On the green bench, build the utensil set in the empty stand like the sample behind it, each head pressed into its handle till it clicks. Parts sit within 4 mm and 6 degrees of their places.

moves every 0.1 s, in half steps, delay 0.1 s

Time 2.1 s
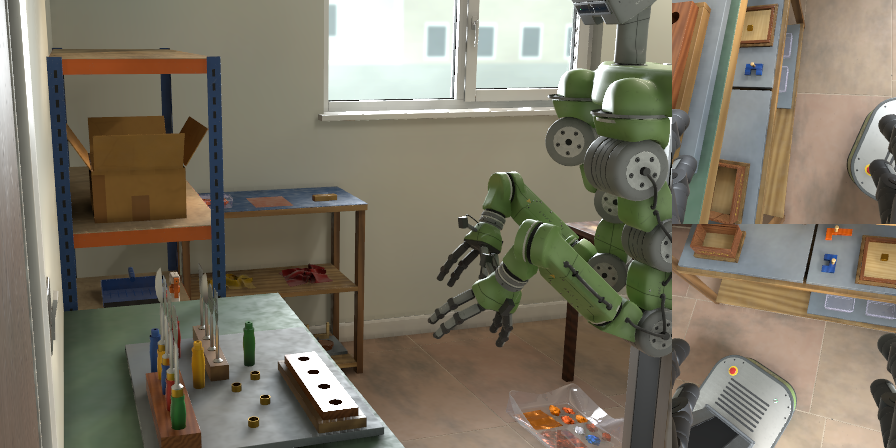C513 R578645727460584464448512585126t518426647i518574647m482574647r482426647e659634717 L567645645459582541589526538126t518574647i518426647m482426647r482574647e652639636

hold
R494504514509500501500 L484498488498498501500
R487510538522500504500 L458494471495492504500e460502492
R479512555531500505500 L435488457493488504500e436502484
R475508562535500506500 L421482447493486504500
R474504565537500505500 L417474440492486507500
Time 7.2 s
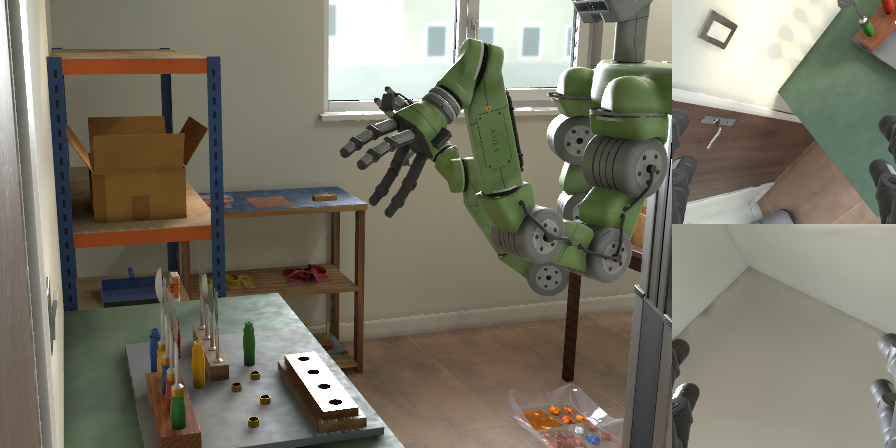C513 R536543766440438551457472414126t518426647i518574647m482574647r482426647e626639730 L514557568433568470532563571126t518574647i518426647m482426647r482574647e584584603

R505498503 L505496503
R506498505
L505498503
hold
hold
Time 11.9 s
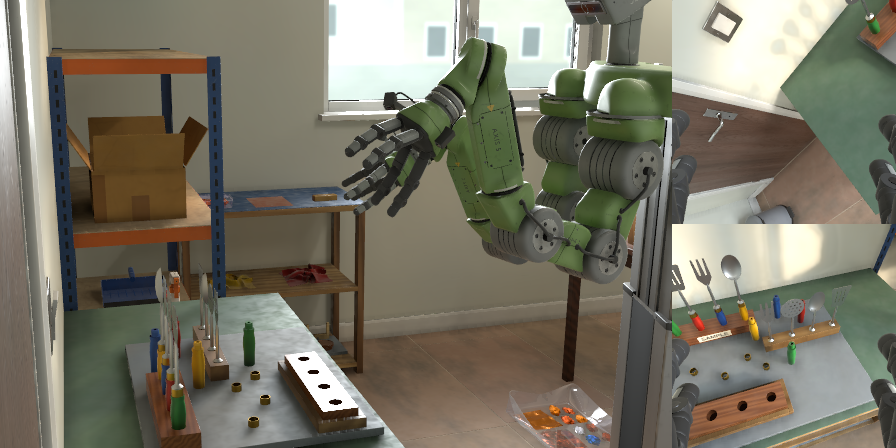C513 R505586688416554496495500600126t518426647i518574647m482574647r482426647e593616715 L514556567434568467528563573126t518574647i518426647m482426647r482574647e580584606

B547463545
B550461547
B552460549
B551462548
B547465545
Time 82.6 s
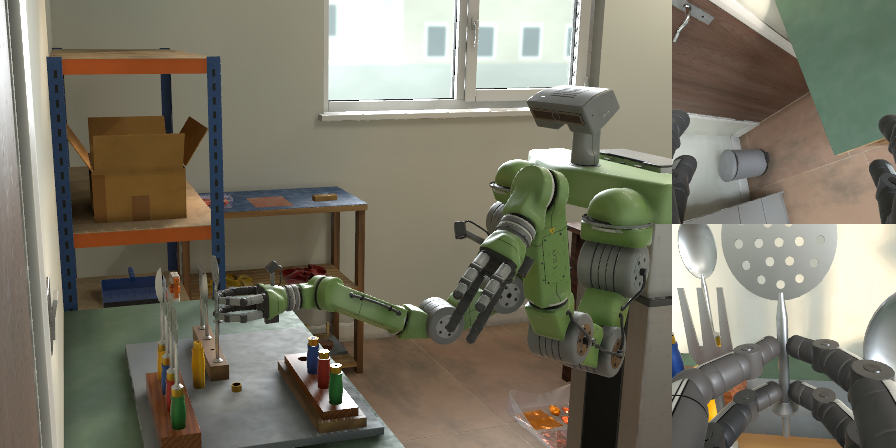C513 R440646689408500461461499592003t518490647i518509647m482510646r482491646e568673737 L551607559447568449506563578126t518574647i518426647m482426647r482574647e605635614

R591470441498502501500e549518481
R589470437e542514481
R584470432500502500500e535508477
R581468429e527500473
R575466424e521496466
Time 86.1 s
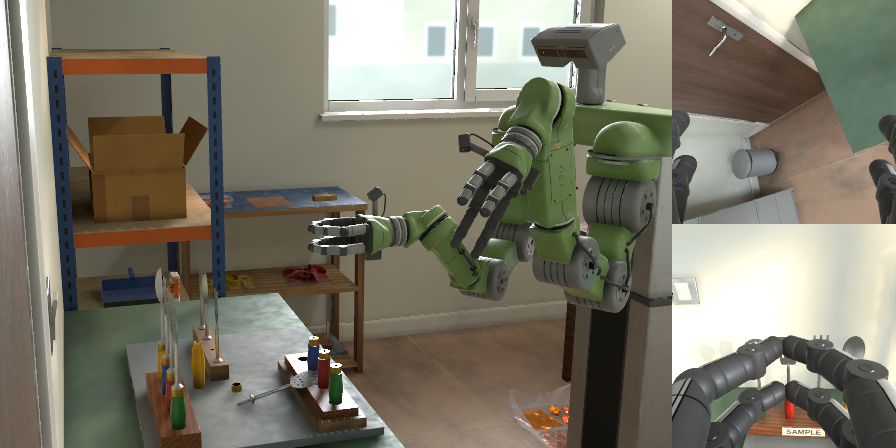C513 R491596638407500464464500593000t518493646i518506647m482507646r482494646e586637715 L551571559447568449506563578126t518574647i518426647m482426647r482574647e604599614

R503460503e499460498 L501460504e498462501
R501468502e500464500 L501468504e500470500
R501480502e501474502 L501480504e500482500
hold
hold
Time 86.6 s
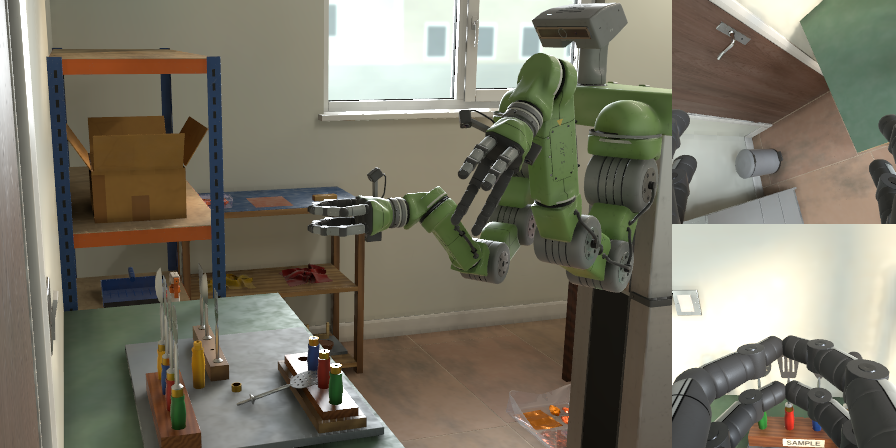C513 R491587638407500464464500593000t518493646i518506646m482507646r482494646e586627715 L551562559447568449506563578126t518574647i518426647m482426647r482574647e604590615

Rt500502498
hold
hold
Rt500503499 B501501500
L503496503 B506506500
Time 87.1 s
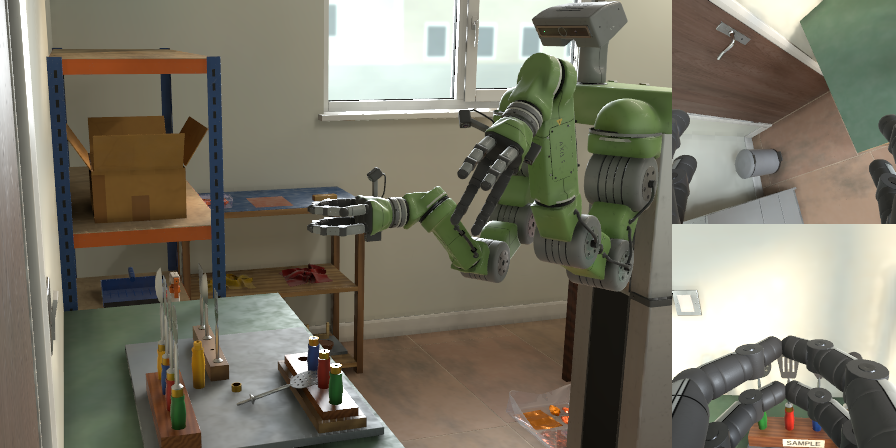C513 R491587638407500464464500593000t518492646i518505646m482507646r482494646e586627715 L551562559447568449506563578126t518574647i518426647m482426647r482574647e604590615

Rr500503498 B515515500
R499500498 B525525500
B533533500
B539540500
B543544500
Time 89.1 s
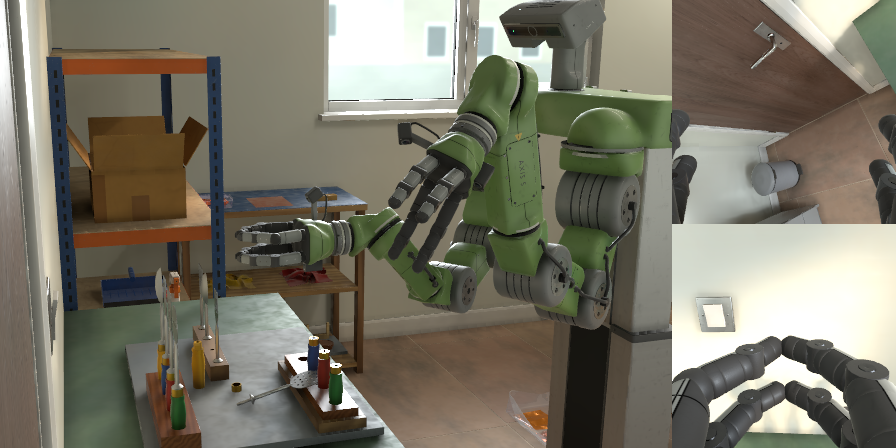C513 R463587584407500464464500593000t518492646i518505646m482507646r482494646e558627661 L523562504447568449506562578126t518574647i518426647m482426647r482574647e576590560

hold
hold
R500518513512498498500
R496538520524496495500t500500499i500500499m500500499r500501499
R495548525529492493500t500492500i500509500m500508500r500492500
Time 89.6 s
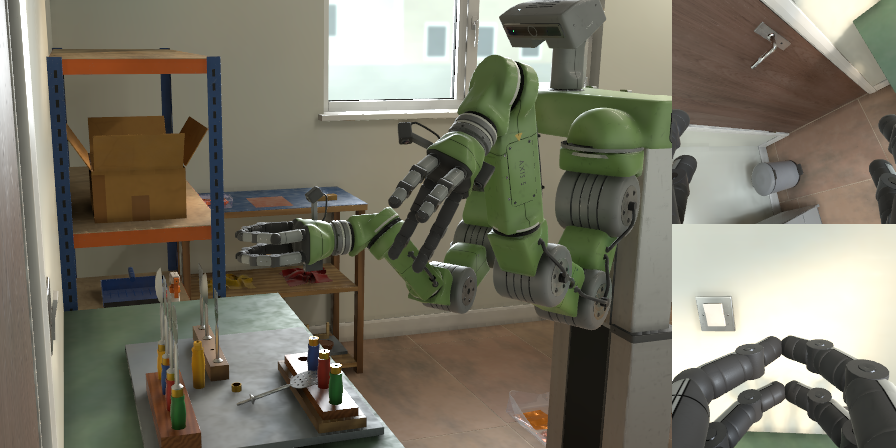C513 R463588584407502463463497593000t518492646i518505646m482507646r482494646e558628662 L523562505447568449506563578126t518574647i518426647m482426647r482574647e576590560

R497544524531486492500t500485501i500517501m500515501r500484501
R498542526531482492500t500486501i500517501m500515501r500484501
R497536524529480493500i500511501r500489501
R496532522530480495500m500504500r500496500
R496530520530478495500t500501500i500501500
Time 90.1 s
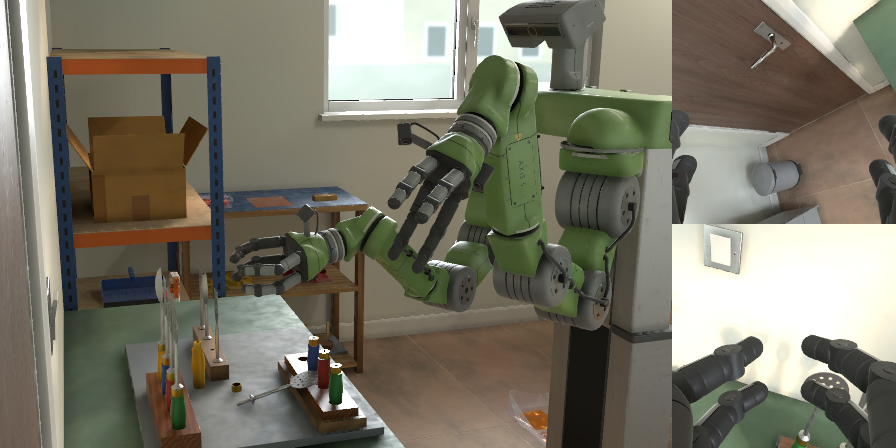C513 R462601590413519455451475584028t518477647i518522647m482521647r482479646e559629669 L523562504447568449506563578126t518574647i518426647m482426647r482574647e576590560

R497530518530478495500t500501500
R497528518530476495500i500499500
R497526518528476496500m500499500r500501500
R497526518529476497500
R497524518529476499500t500501500i500499500
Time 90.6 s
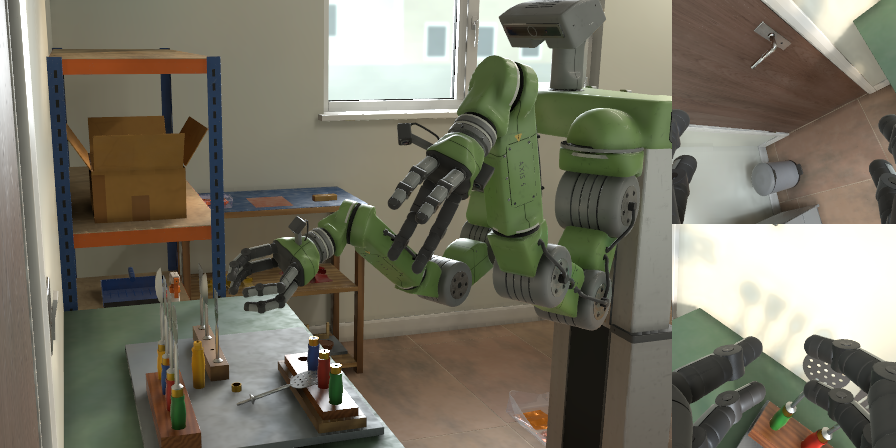C513 R461610594426538445433456560028t518478647i518522647m482522647r482478646e556627674 L523562504447568449506563578126t518574647i518426647m482426647r482574647e576590560

R497522518527474500500
R499522517527474498500
R497522518527476500500
R497522518527476500500
R499522517527474500500
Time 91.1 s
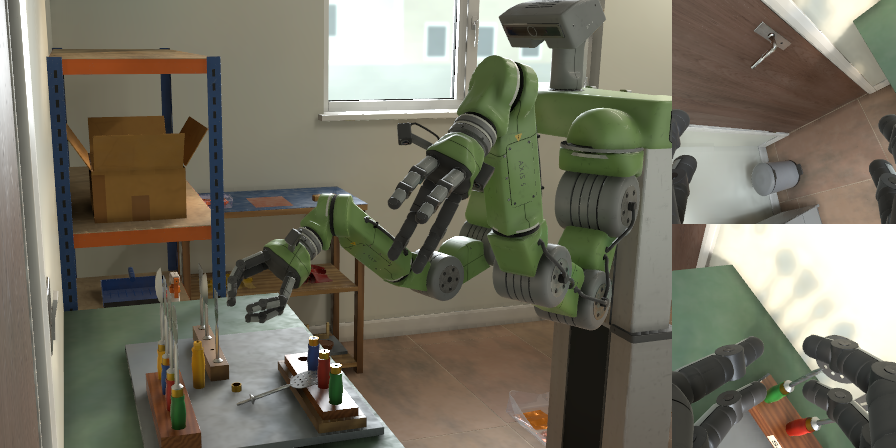C513 R460617598438551441423445533026t518479646i518521647m482521647r482479646e552624675 L523562504447568449506563578126t518574647i518426647m482426647r482574647e576590560

R498520520528474502500
R498522520528474502500
R498522520526476502500
R500520519526476502500
R500520519526474504500
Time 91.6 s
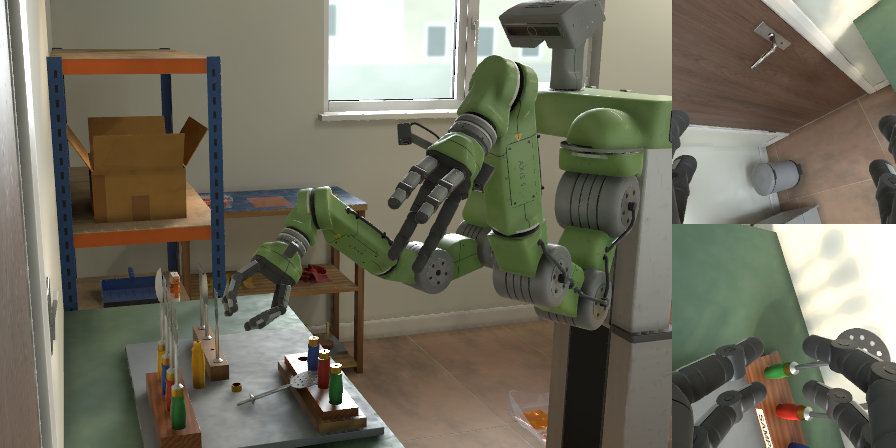C513 R460623602451565442420440500026t518479646i518521647m482521647r482479646e547621675 L523562504447568449506563578126t518574647i518426647m482426647r482574647e576590560

R500520521526474504500
R500522521526474504500
R501520523528476504500
R499520523528476504500
R499520523526474504500
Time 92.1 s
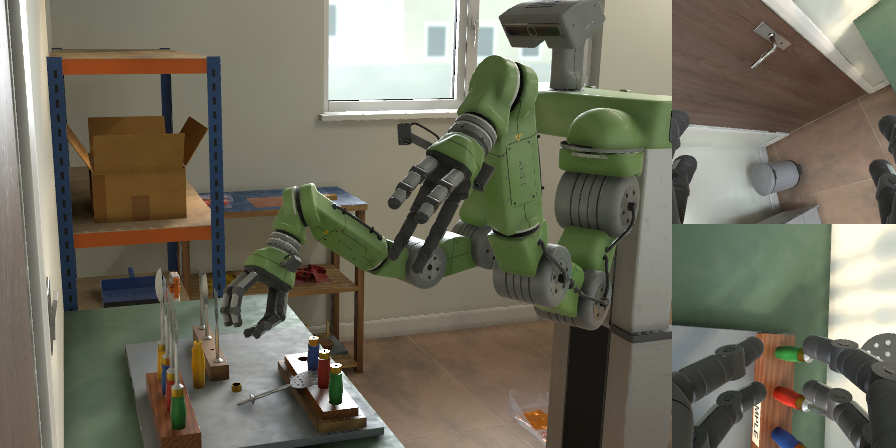C513 R460630607461577450427441467026t518479646i518521647m482521647r482479646e543617674 L523562504447568449506563578126t518574647i518426647m482426647r482574647e576590560

R501522525526474502500
R502522527528476502500
R502522527528476502500
R502522527528474502500
R503522529527474500500
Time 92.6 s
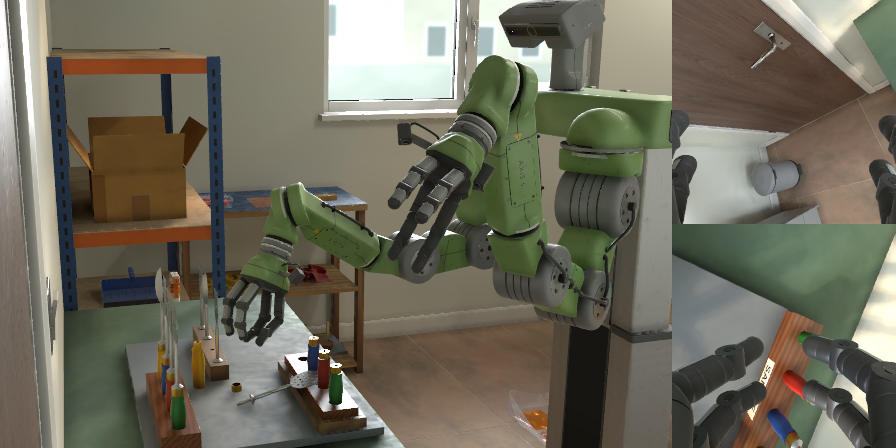C513 R460636613469587462440451437026t518479646i518521647m482521647r482479646e539614672 L523562504447568449506563578126t518574647i518426647m482426647r482574647e576590560

R503522530527476500500
R503524530527476498500
R504526532526474496500
R504528534525474494500
R504530534525474492500
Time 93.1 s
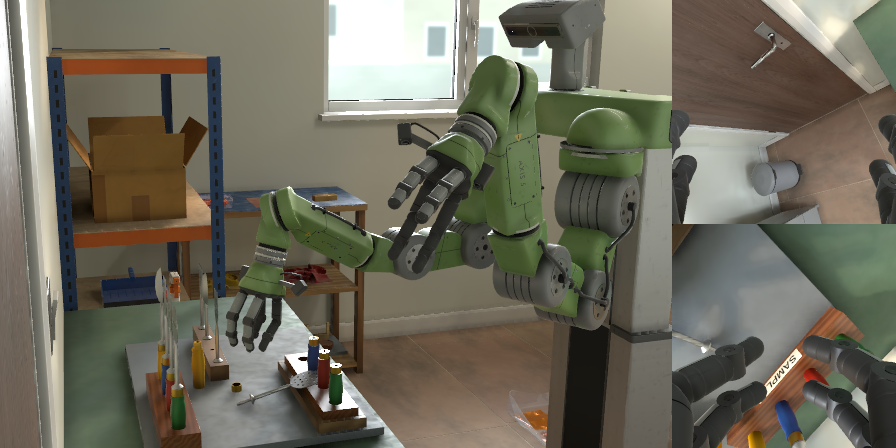C513 R461644622479596480459473413026t518479646i518521647m482521647r482479646e536612671 L523562504447568449506563578126t518574647i518426647m482426647r482574647e576590560

R504530532522474491500
R504532534521474487500
R504532534518472484500
R506534532516472483500
R506534532513472481500
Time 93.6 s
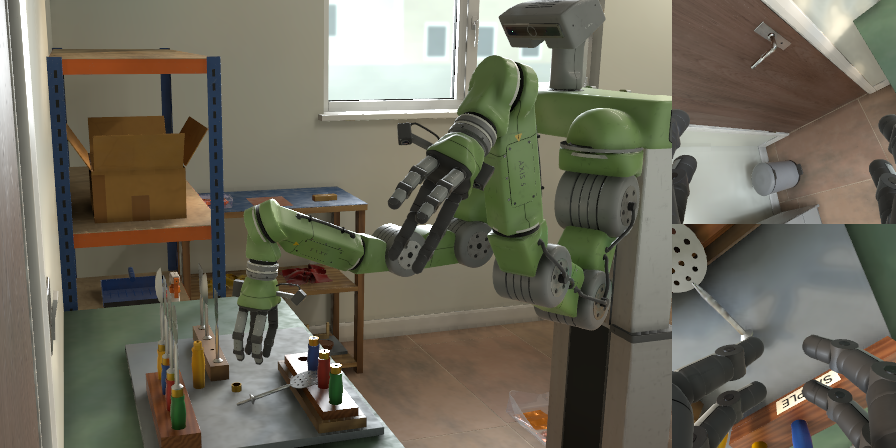C513 R462652630491599494478492403026t518479646i518521647m482521647r482479646e533610670 L523562504447568449506563578126t518574647i518426647m482426647r482574647e576590560

R505534530511470480500
R504534528509470481500
R504534528506470479500
R506534527502470479500
R506534525500470479500
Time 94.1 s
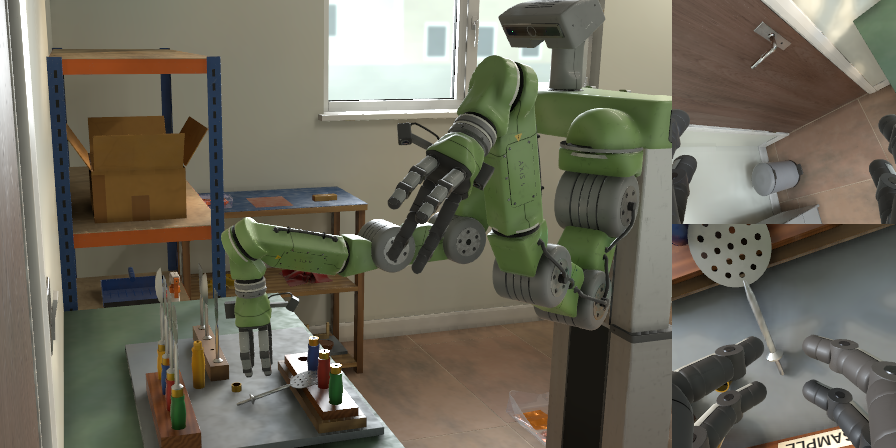C513 R463662637510599504505503400026t518479646i518521647m482521647r482479646e526607670 L523562504447568449506563578126t518574647i518426647m482426647r482574647e577590560

R506532521500472481500
R507532517499476484500
R510534512499484490500
R511534507
R510526505e505524503
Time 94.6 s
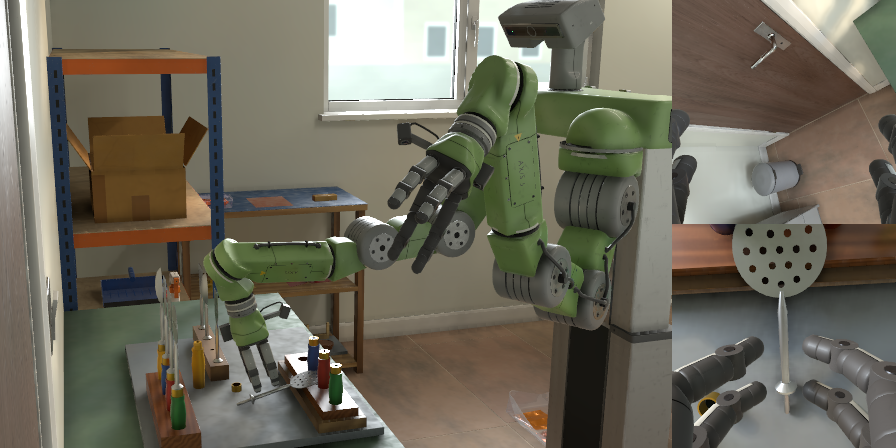C513 R465671642525597507528500404026t518479646i518521647m482521647r482479646e520607669 L523562504447568449506563578126t518574647i518426647m482426647r482574647e577590560

R508520504
R505510503
R505506503
hold
R503502503
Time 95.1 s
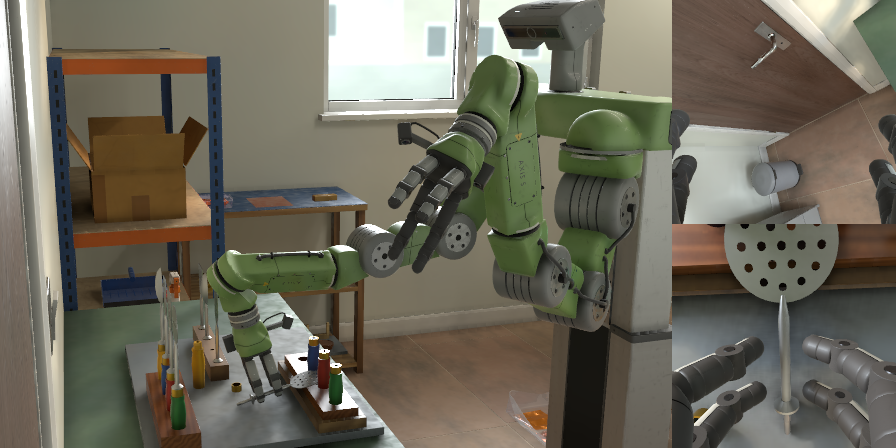C513 R466676643525597508529500404026t518479646i518521647m482521647r482479646e521611670 L523562504447568449506563578126t518574647i518426647m482426647r482574647e576590560

hold
hold
hold
R501502502
R500504500t500502500i500497500m500497500r500502500
Rt500505500i500494500m500495500r500504500
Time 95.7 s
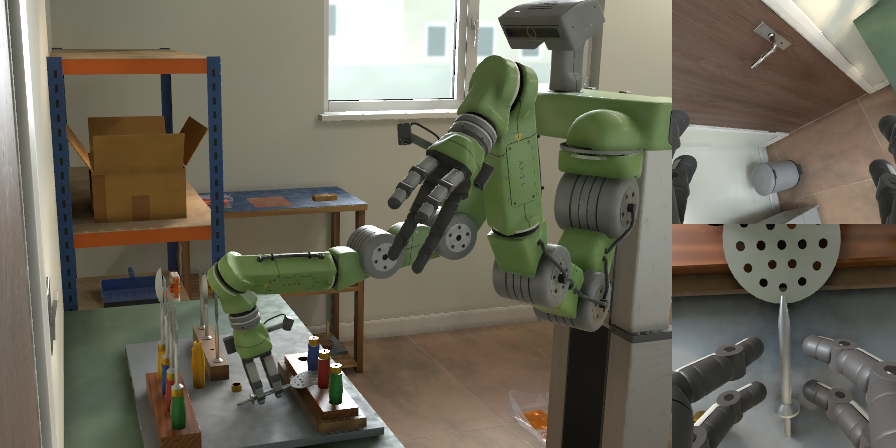C513 R466677643525597508529500404026t518479646i518521647m482521647r482479646e521611670 L523562504447568449506563578126t518574647i518426647m482426647r482574647e576590560

Rm500495500r500504500
Rt500505500i500494500m500495500r500504500
Rt500505500i500494500m500495500r500504500
Rt500505500i500494500m500495500r500504500
Rt500505500i500494500m500495500r500504500
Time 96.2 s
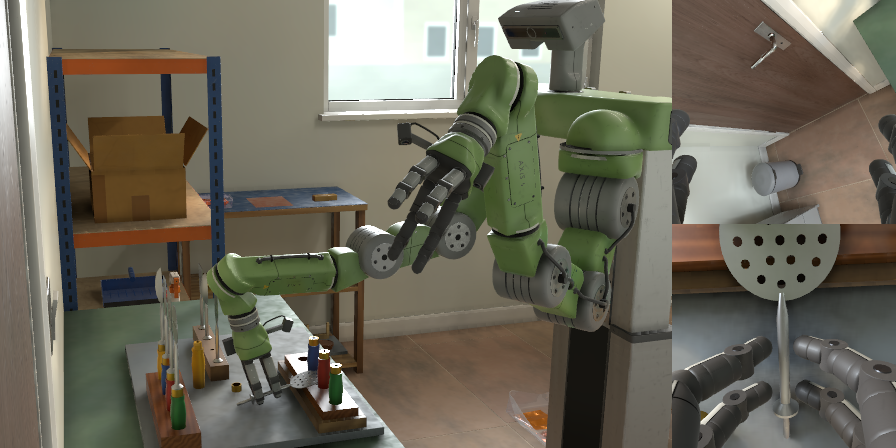C513 R466677642525597508529500404012t518485646i518514647m482515647r482484646e521611670 L523562504447568449506563578126t518574647i518426647m482426647r482574647e576590560

Rt500505500i500494500m500494500r500504500
Rt500500501i500499499m500494500r500504500
Rt500499500i500499499m500499500r500504500
Rr500502500
Rt500506497i500492497m500494497r500504498
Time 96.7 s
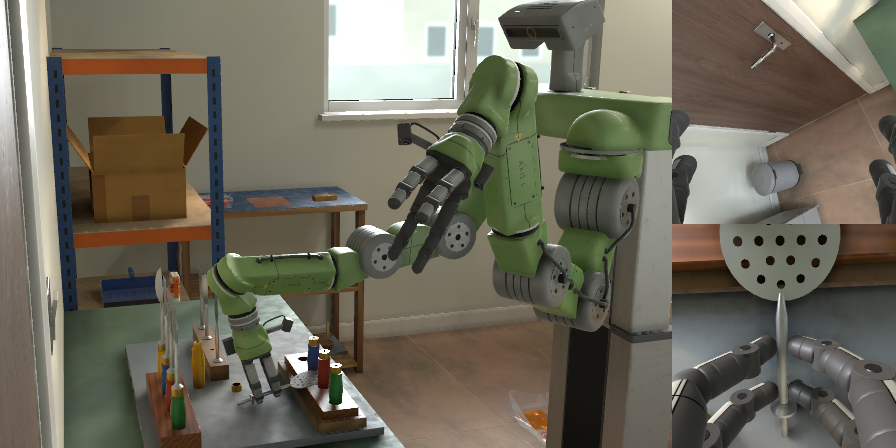C513 R466677642525597508529500404006t518488647i518511647m482510648r482488647e521611670 L523562504447568449506563578126t518574647i518426647m482426647r482574647e576590560

Rt500510497i500487495m500488495r500509496
Rt500509497i500487495m500487495r500510496
Rm500489495
Rm500490496
Rr500510496
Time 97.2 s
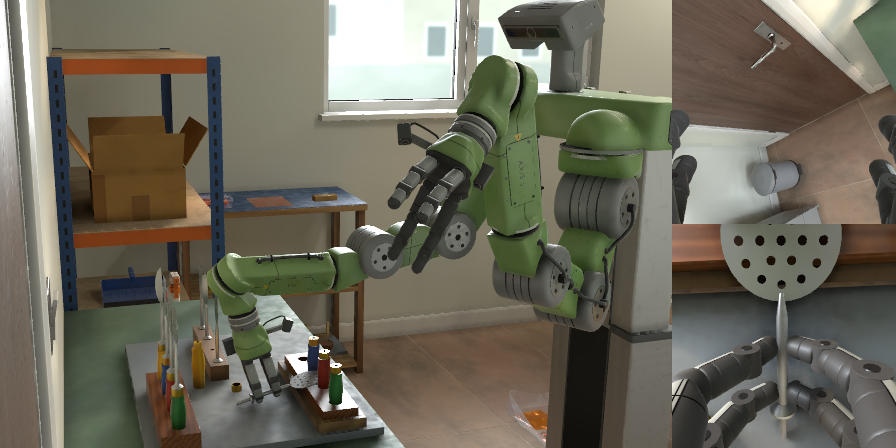C513 R466677642525597508529500404003t518490647i518509647m482508647r482489646e521611670 L523562504447568449506563578126t518574647i518426647m482426647r482574647e576590560

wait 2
R496486499
R489472497
R484464496499506504500
R487466498499510511500
R486464496499516517500
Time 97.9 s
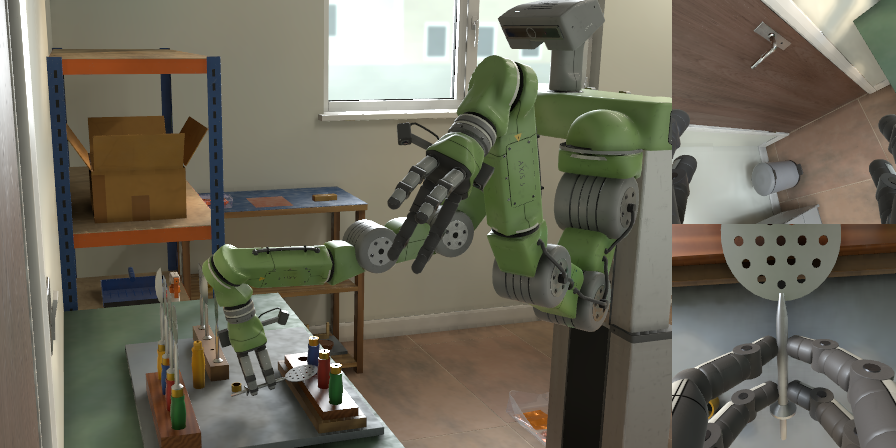C513 R463672641523597507526501403003t518490647i518509647m482508647r482489646e519608669 L523562504447568449506563578126t518574647i518426647m482426647r482574647e576590560

R486462494497524524500
R483462493496526526500
R484464490493526525500
R483464484491526526500
R480466481491526524500
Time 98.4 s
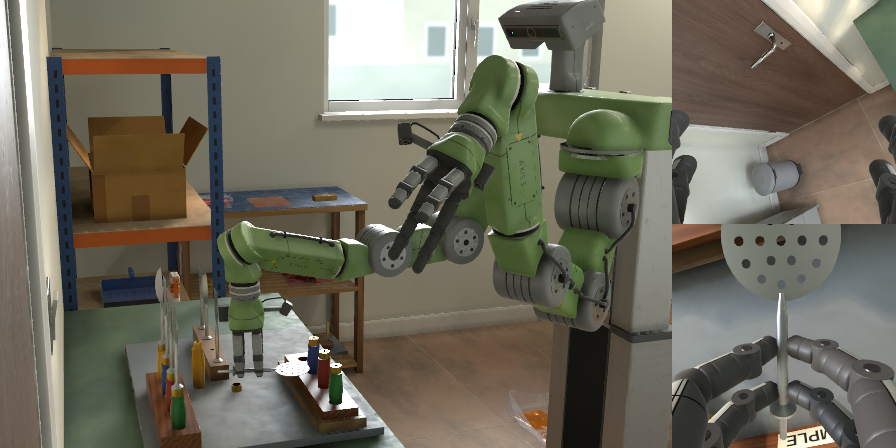C513 R457662638499600500502500400003t518490647i518509647m482508647r482489646e527612671 L523562504447568449506563578126t518574647i518426647m482426647r482574647e576590560

R480468477488526523500
R482470474484524522500
R484470469481524520500
R486472467479524519500
R488472462476524516500
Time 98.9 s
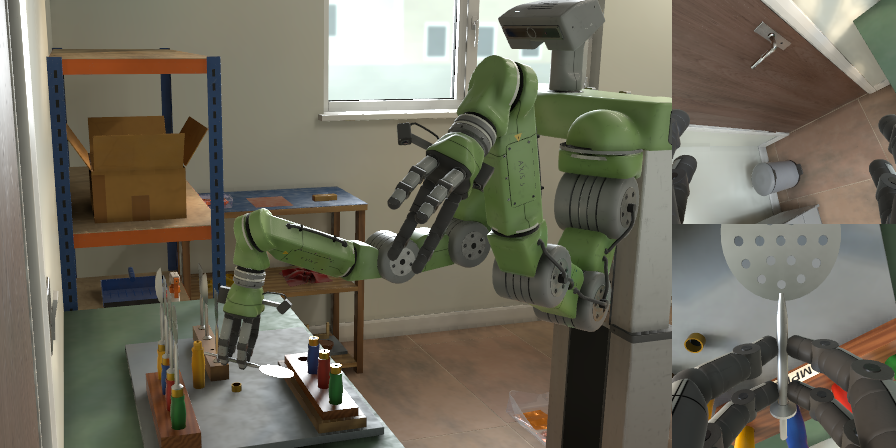C513 R451654629479597488481483403003t518490647i518509647m482508647r482489646e531615671 L523562504447568449506563578126t518574647i518426647m482426647r482574647e576590560

R492474461474524512500
R496474459471524509500
R500474460471522507500
R505472463470522503500
R508470466469522501500
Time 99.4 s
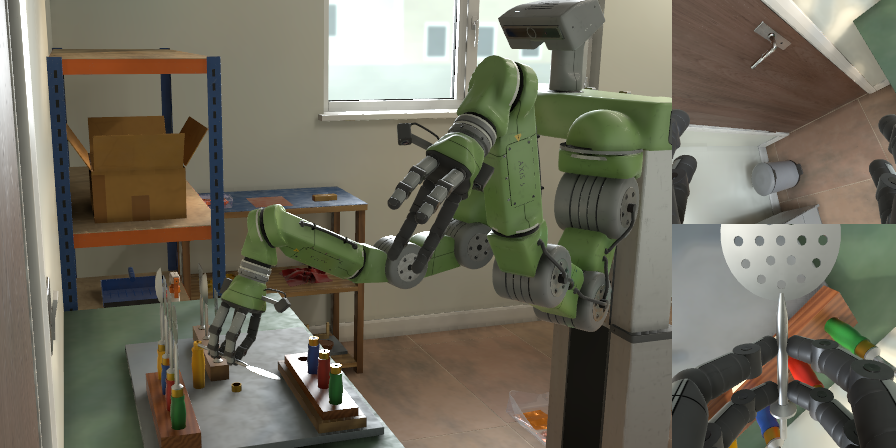C513 R449648619468590472465461415003t518490647i518509647m482508647r482489646e534617671 L523562504447568449506563578126t518574647i518426647m482426647r482574647e576590560

R507470469470522499500
R510472470470522497500
R510470472470522497500
R511472476472522496500
R512470477471522494500
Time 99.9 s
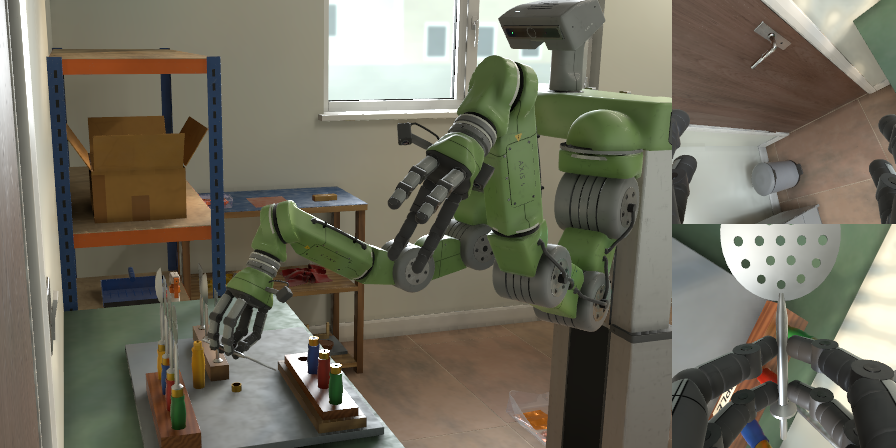C513 R451640609461581456448441438003t518490647i518509647m482508647r482489646e537619672 L523562504447568449506563578126t518574647i518426647m482426647r482574647e576590560

R514470477471524494500
R514472479471524494500
R512472479471524494500
R513474481471524494500
R513474481471522494500t500509496i500487494m500491496r500509496
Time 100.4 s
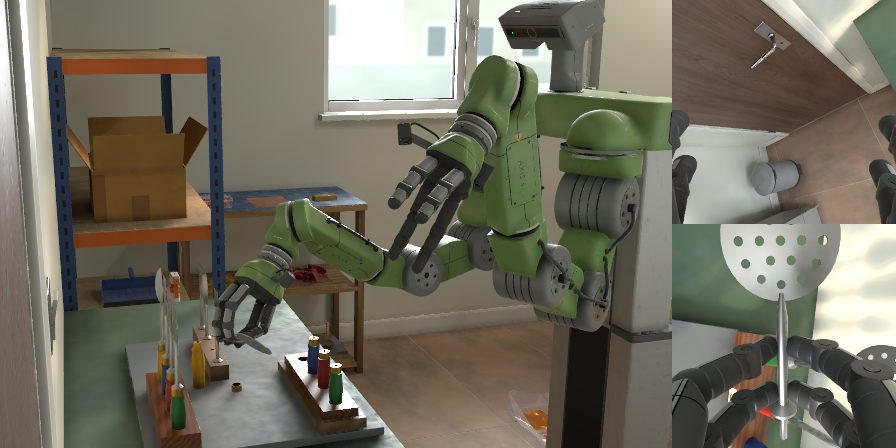C513 R454633602454570445434432468003t518490647i518509647m482508647r482489646e542622673 L523562504447568449506563578126t518574647i518426647m482426647r482574647e576590560

R513474481471522494500
R514474483471524494500
R514476483471524494500
R514474483472524496500
R514474483472524496500
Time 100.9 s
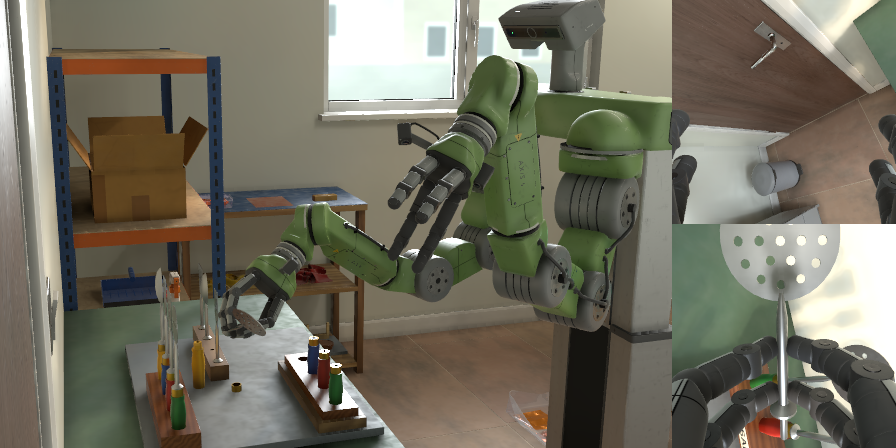C513 R457626597445558439427432501003t518490647i518509647m482508647r482489646e547625674 L523562504447568449506563578126t518574647i518426647m482426647r482574647e576590560

R516476485472524496500
R516476485472524498500
R516476483472524498500
R514474483472524498500
R514474483470524499500
